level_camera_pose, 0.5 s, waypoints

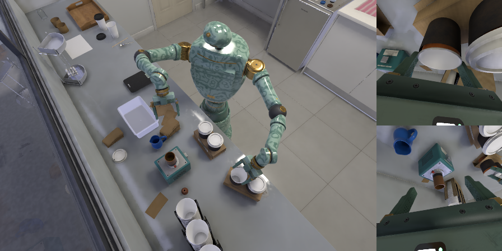R -157 883 566, 11 82 -56, 99 -4 13, 110. L 227 1065 283, -54 81 -21, 38 1 -93, 88. Base. Camera 1199, -4 87 49, 100 5 0
R461721391511582444599496513110 L557766321446581479538501407088 B500500500

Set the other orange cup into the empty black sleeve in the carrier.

L557766321446581478538500407103
